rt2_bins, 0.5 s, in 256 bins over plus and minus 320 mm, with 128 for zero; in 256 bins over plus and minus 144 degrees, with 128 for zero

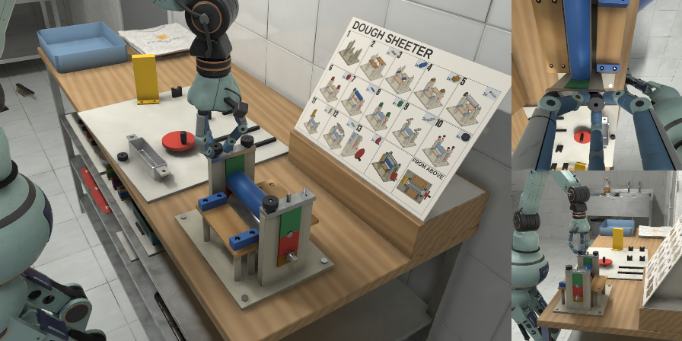R 363 -305 205, 0 1 -100, -87 49 1, 24, tips 0 -20 146, 16 10 146, -18 10 146. Base. Camera 13 -978 660, 46 69 -56, 84 -54 2

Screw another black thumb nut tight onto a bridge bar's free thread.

0 129 128 131 128 128 148 203 128 128 128 129 128 128 128 128 128 128 128 128
